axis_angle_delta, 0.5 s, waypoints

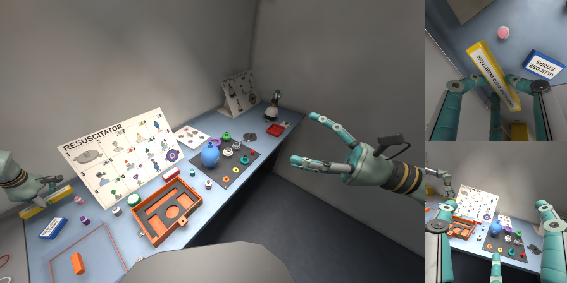R 361 -266 366, 69 72 -7, 69 -68 -25, 142, tips 0 -82 147, 71 41 147, -71 41 147. L 496 588 76, 16 16 -97, -70 -68 -23, 33, tips 0 27 146, 20 -13 145, -19 -13 146. Base. Camera 110 -10 616, 77 -10 -63, -12 -99 0

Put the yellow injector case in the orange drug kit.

right position: -0.1 0.0 0.0; rotation: 0.67 -0.74 -0.05 0.1
left position: -10.1 -15.0 3.0; rotation: -0.06 0.02 -1.00 1.8; gripper: 1.8; thumb: 0.0 -0.5 -0.1; index: -0.2 0.2 -0.1; middle: 0.2 0.3 -0.1
base: 0.0 0.0 0.0
